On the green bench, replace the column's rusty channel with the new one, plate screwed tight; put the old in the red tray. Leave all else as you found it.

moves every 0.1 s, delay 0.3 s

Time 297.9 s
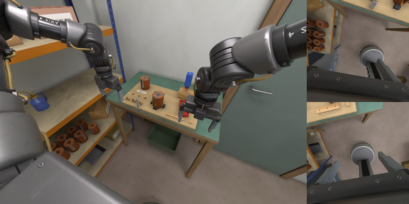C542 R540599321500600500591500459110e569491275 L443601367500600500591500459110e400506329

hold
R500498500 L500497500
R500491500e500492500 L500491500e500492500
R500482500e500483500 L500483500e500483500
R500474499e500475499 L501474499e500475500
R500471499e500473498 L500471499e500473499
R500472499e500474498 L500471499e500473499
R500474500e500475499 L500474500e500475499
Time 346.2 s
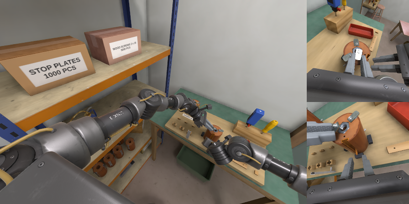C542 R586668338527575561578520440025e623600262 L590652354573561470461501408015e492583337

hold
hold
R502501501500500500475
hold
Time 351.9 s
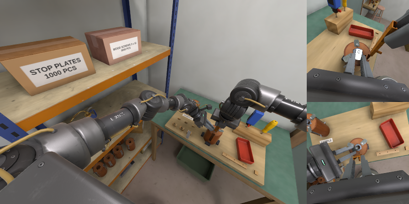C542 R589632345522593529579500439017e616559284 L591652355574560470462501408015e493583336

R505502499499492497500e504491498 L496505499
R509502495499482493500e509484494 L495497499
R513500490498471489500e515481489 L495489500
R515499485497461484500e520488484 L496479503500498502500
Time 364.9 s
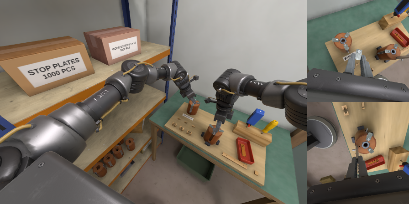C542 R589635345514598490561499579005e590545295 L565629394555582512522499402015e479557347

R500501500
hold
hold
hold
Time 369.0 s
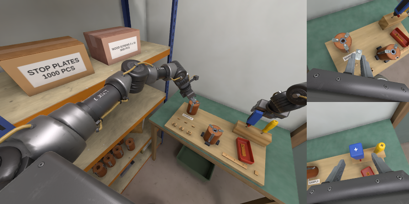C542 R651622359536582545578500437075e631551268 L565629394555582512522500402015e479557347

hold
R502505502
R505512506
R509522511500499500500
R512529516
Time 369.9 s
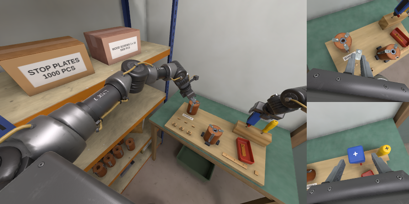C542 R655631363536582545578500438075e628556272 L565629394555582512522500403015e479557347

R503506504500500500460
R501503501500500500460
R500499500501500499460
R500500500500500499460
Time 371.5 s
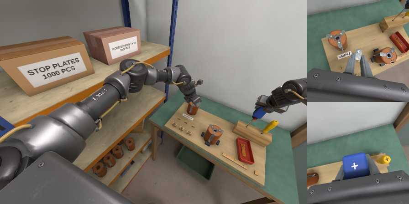C542 R658620368536582545578500438041e622552277 L571631381552582522539500408015e478557347

R478499481500477500500e535492461 L520510455500483500500
R469499473501468500500e540491453 L517511460500485500500
R462500467500462500500e538494449 L513514468500487501500
R459499466500460501500e531495453 L510517474500490501500
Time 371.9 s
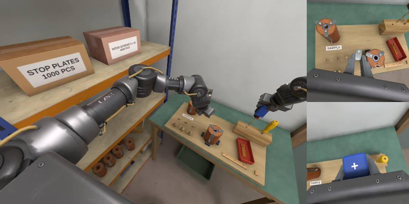C543 R654618364529582550587500450041e629549269 L580634363545583534560500420015e489560341

R458500466500459501500e524498460 L508520478500491500500
R459501466500459500500e518498467 L508521480500492500500
R461500467500461500500e513498474 L508520481500492500500
R464500468500464500500e509496480 L508519480500493500500
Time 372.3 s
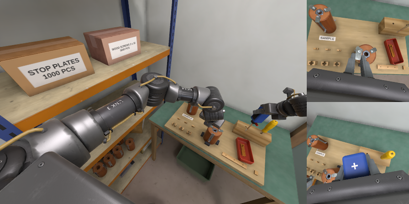C542 R641618355505582558600500492041e639547256 L584640354539583539570500429015e497564336

R473500474500472501500e505496488 L507515483500494500500e514515484
R481500482500481500500 L505511487500495500500e509515488
R490499492500490500500 L502506493
hold
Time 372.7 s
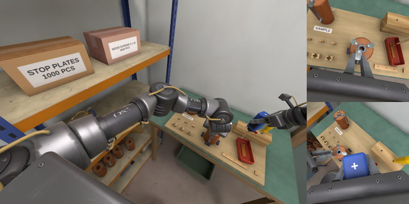C542 R627619342477582553592500540041e645546245 L587647346535583543577500437015e504570329

hold
hold
hold
hold
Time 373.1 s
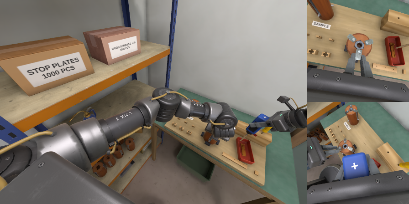C543 R624619339471582550586500551041e646545243 L588649344533583544580500439015e507573325

hold
hold
R499498499
R499498499
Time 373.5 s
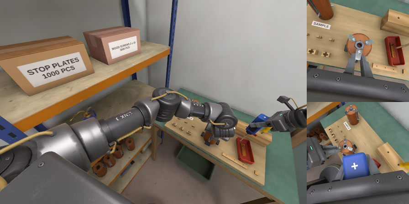C542 R624619339471582550586500551041e646545243 L588649344533583544579500439015e507573325

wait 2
L499500500499500500500
L499501501498500501500
L499502501
L499502500
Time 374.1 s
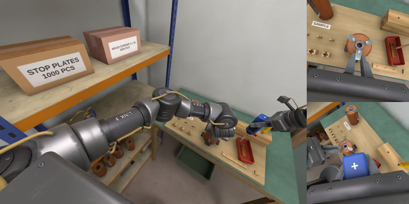C542 R624618339471582550586500551041e646545243 L588649344533583544579500439015e507573325

L499502499
L499502499
L500503500
L500503500
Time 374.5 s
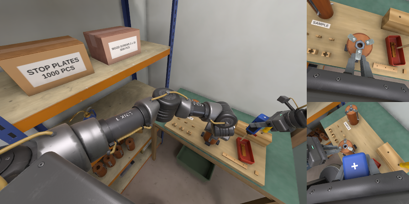C543 R624618339471582550586500551041e646545243 L588650344532585542579500439015e507573325

hold
hold
hold
hold
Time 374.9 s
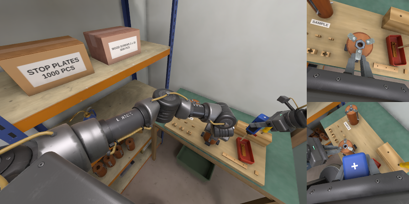C542 R624618339471582550586500551041e646545243 L588651344532585542579500439015e507574325

hold
L499498501
hold
hold
hold
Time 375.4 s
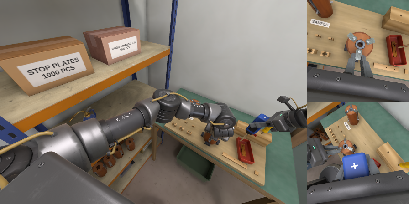C542 R624618339471582550586500551041e646545243 L588651344532585542579500439015e507574325

L499500499
L499501500500501500500
L499503500
L500505500
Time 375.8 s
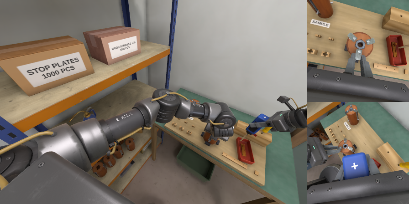C543 R624618339471582550586500551041e646545243 L588651344532585542579500439015e507574325

L500506500
L500506500500500500517
hold
hold
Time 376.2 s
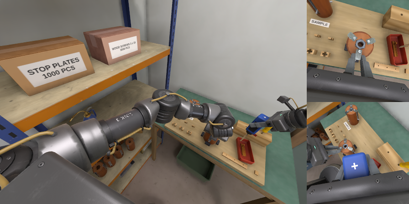C542 R624618339471582550586500551041e646545243 L588653344533585542579500439015e507575325

hold
L499499499500500500527
L496494497
R498498500 L493488495
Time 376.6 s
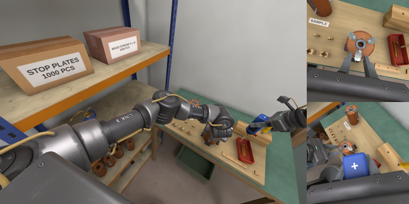C543 R624618339471582550586500551041e646545243 L588654344533585542579500439032e507576325

R493495502 L489479491500500499500
R485490504 L485472488
R472483509500499500500 L482468487501500499500
R461478512500498500500 L482470488e492482511
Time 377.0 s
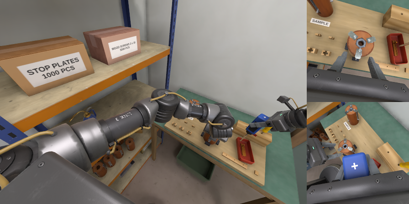C542 R624618339471582550586500551041e646545243 L586651343533585542579500438059e506575326

R455475514500498500500 L486476490
R456477514500498500500 L491484493
R459484513500498500500 L496492497
R463491512500498500500e487492520 L499497499
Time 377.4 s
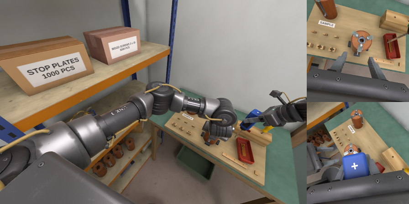C542 R613612342470582549585500552041e644543246 L581640338534584543579500438059e502570331

R467497511e487495520
R469500510500499500500e488497518
R474501508
R480501505500499500500
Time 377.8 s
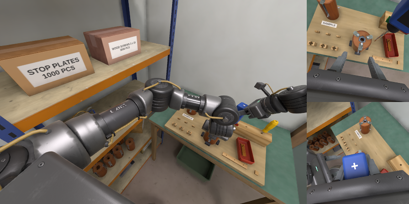C542 R598607347469582548584500554041e639539254 L579637337534584543579500438059e501567332

R490500502
R496499500
hold
hold
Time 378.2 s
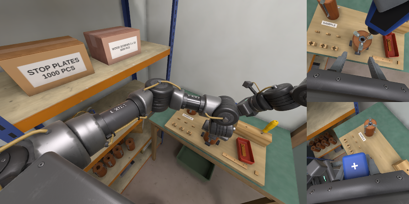C543 R589608350469582548584500555041e635539260 L579637337533584543579500439059e502567332

hold
hold
hold
L499500499
hold
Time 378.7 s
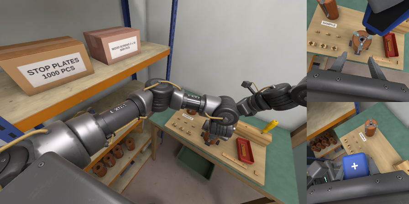C542 R588608350468582548583500555041e634539261 L579637337533584543579500439059e501567332

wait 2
R499503499501500500500
R499507499
R499509498
R499507499
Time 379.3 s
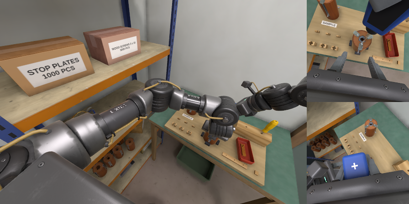C542 R588608350468582548583500555041e635539261 L579637337533584543579500439059e501567332

R499507500
R498508502
R498508502
hold
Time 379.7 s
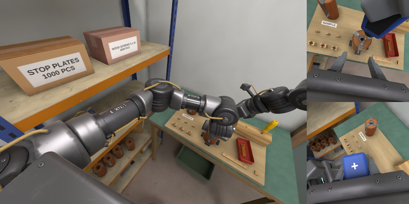C542 R588611350468582548583500555041e635541261 L579637337533584543579500439059e501567332

hold
R500508502
hold
R500508501
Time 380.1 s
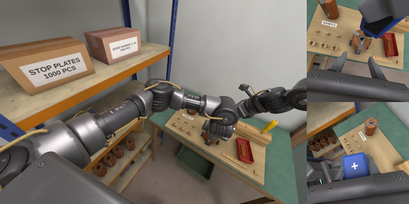C542 R588612351469582548583499555041e635542263 L579637337534584543579500439059e502567333

hold
R500509501
hold
R499509502
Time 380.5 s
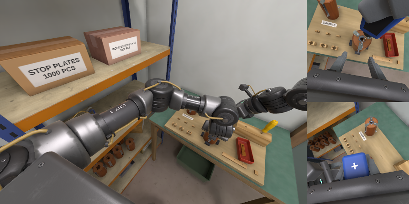C542 R588612351469582548583499555041e635542262 L579637337534584543579500439059e502567332

hold
hold
R500509502
hold
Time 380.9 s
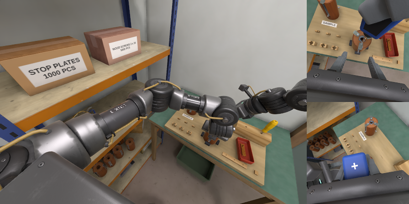C542 R588613351469582548583499555041e635542262 L579637337534584543579500439059e502567332

hold
R500509501
hold
hold
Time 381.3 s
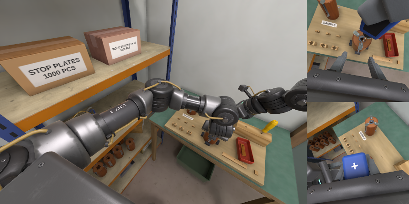C542 R588613351469582548583499555041e635542263 L579637337534584543579500439059e502567332

R499509502
hold
hold
R500508502
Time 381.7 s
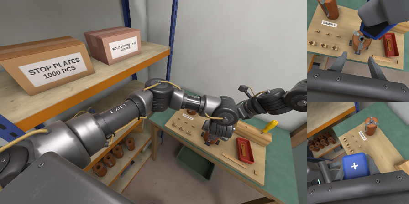C542 R588614351469582548583499555041e635543263 L579637337534584543579500439059e502567332

R500509502
hold
hold
R500509501
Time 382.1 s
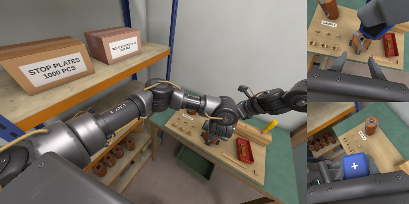C542 R588614351469582548583499555041e635543263 L579637337534584543579500439059e502567332

R500509502
R500510502
hold
hold
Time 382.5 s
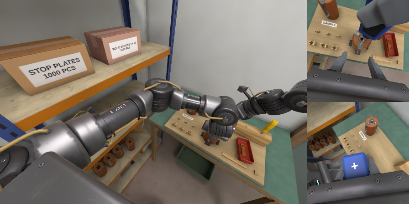C542 R588614351469582548583499556041e635543263 L579637337534584543579500439059e502567332

hold
hold
hold
R501505501
R502501500500500502500
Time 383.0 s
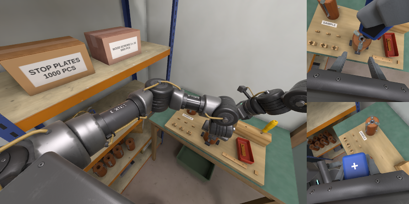C542 R588614351469582548583499556041e635543263 L579637337534584543579500439059e502567333

R501500499500497502500
R500499499500494501500
R499494499501494500500
R500489499e499491499
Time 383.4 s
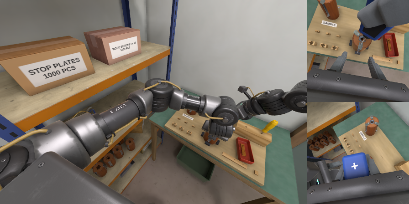C542 R588614351468582548583499556041e635543262 L579637337534584543579500439059e502567332

R503484501500502500500
R511484503500507500500
R533489510500519500500
R556495516500531500500
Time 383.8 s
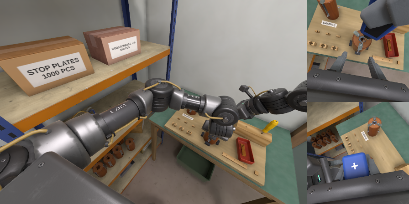C542 R588613350465581546579500561041e635542261 L579637337533584543579500439059e501567332

R571503520500538500500
R575508520500540500500e500506502
R575513519500541500500e496507508
R573514519500541500500e491509515
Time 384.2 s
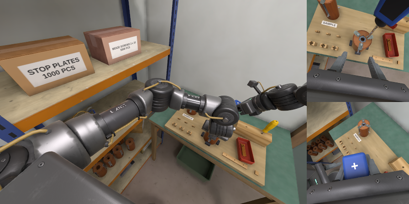C542 R599608353475582552590500543041e636540259 L579637337534584543579500439059e502567332

R572516518500541500500e486513521
R570516517500540499500e479515529
R563515514500535499500e476516530
R553512511500530499500e473515531
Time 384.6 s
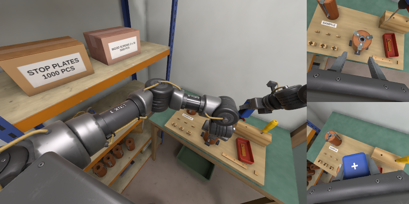C542 R627613361504582558600501492041e635543261 L579638337533584543579500439059e501567332

R536508507500521500500e476511526
R522504504500514499500
R510501502
hold
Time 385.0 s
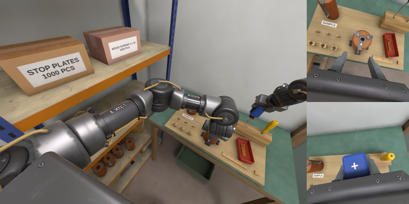C543 R651619367530582549585501448041e626549272 L579637337533584543579500439059e501567332

R500498499501500500500
hold
hold
hold
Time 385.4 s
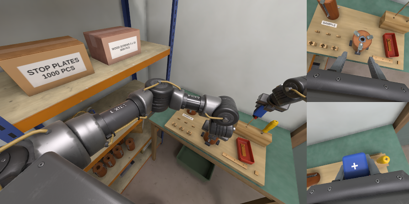C543 R658621368536582545578500438041e621551277 L579637337533584543579500439059e502567332

hold
R498498500
R498498501
hold
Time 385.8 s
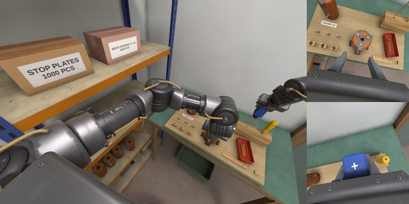C542 R658621368536581546578501438041e622551277 L579637337533584543579500439059e501567332

R499498500
hold
hold
R500499498499501500500
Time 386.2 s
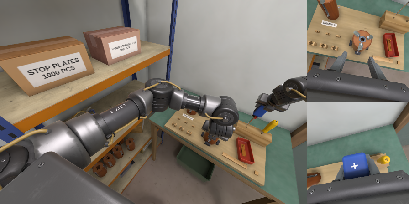C542 R657620368536581546578501438041e622551277 L579637337533584543579500439059e501567332

R500500496
R500505497
R500510498
R500518499
R499524499
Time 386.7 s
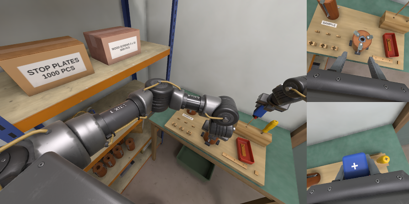C542 R658621368536582545578500437041e621551277 L579637337533584543579500439059e501567332

R499530499
R498534499
R499528499
R499521499499500500533
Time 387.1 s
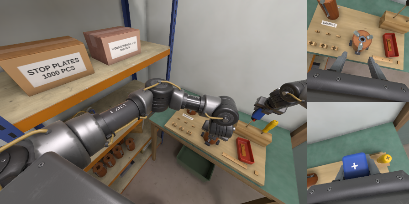C542 R658627368536582545578500437042e621555278 L579637337533584543579500439059e501567332

R499510499
hold
hold
hold
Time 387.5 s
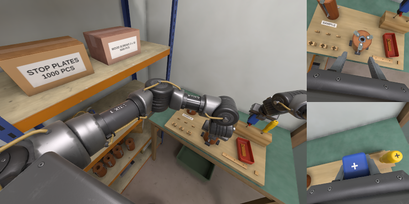C543 R658638368537582545578500437041e620563278 L579637337533584543579500439059e501567332

hold
R500500499
R497495496
R494487493
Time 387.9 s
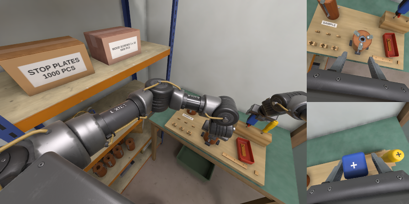C542 R658639368537582545578500437075e620564279 L579637337534584543579500439059e502567332

R488474486e521475483
R485464480
R481457476
R480455475
